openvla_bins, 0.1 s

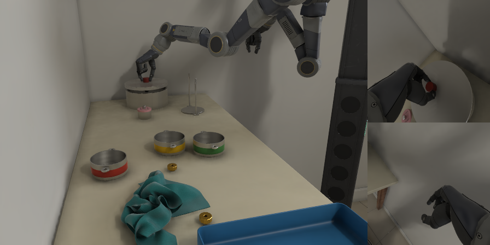R 338 -354 1501, 0 93 37, -55 -30 78, 17, tips 15 25 124, 15 70 126, 6 43 74, -10 40 66, -21 39 59. L -176 -203 1409, -1 94 33, 100 1 -1, 12, tips 16 -27 124, 15 -64 125, 7 -45 62, -10 -43 56, -22 -41 51. Base. Camera 404, -3 -94 -34

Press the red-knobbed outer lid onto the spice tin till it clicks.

128 128 128 128 128 128 44 128 128 128 128 128 128 128 128 128 128 128 128 128 128 128 128 131 129 128 128 128 0 128 128 128 128 128 128 128 128 128 128 128 128 128 128 128 128 128 128
